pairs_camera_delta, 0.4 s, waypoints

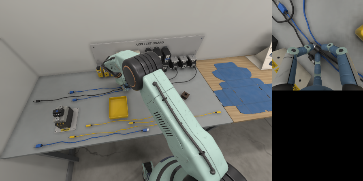R -57 -35 855, 37 45 81, -88 46 15, 25, tips 0 -20 147, 18 11 146, -18 10 147. Base. Head -8 54. Camera 1542, 0 -59 -81

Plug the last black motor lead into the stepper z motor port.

position x=+7 y=+0 z=+4 rotation rx=-0.1 ry=+0.0 rz=+0.0 grip=+1 thumb thumb_x=+0 thumb_y=+0 thumb_z=+0 index index_x=+0 index_y=+0 index_z=+0 middle middle_x=+0 middle_y=+0 middle_z=+0
